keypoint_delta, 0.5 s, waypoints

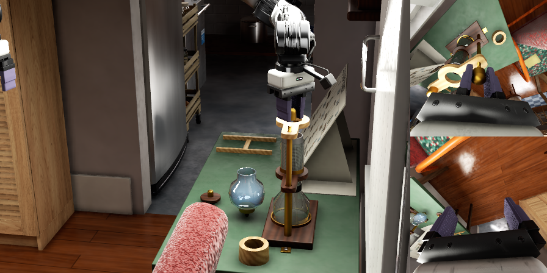R -532 466 1599, 0 100 0, -90 0 44, 94. L 178 513 1452, 0 100 0, -84 0 -55, 25. Base. Camera 845, -1 36 93, 100 3 0

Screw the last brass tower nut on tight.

R499500500501499499501500499 L500504500510500506490500494 B500500500
